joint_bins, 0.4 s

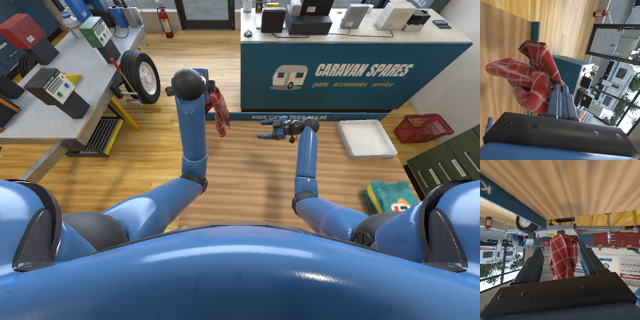R joints 9 17 91 58 -89 -81, 598 -106 244, 31 81 -49, -95 25 -19, 66. L joints -13 30 126 -11 -104 -84, 623 127 472, 79 0 -61, 61 0 79, 2. Torso joints 767. Base. Head 0 62. Camera 95 0 873, 47 0 -88, 0 -100 0

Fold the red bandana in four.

121 103 115 169 185 78 160 128 128 128 128 128 128 15 128 128 128 128 128 128
